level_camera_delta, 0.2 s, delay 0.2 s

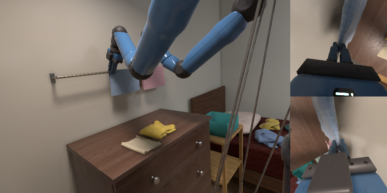R -56 6 1117, -38 84 38, -60 -54 60, 14. L -199 4 973, -38 84 38, 60 54 -59, 14. Base. Camera 558, -2 18 98, 100 10 0

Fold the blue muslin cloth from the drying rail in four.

R500500500500500500497 L500500500500500500497 B500500500
